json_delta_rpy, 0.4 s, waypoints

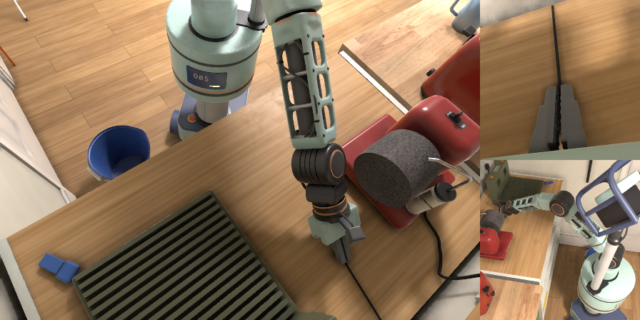R 766 412 907, 62 48 -61, 61 -79 0, 3. Camera 872 142 1516, -44 3 -90, -15 98 10

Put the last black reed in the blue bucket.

{"arm": {"position": {"x": -0.1, "y": 0.2, "z": 10.6}, "rotation": {"roll": 0.0, "pitch": -0.1, "yaw": 0.0}, "grip": 0.00}}
